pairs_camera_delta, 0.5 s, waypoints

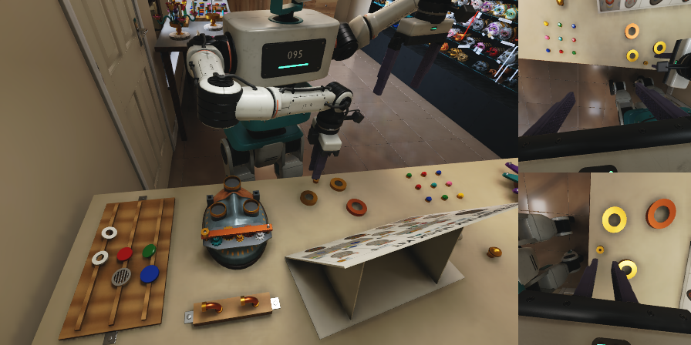R 180 -4 787, -5 71 70, 9 71 -70, 29. L 393 -245 689, -4 71 70, -93 24 -29, 128. Base. Camera 610, 4 -71 -70

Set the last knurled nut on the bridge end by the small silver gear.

R: position x=+18 y=+8 z=+32 rotation rx=+0.1 ry=-2.1 rz=-2.8 | L: position x=+0 y=+0 z=+0 rotation rx=+0.0 ry=+0.0 rz=+0.0 | base forward=+0 left=+0 turn_left=+0.0
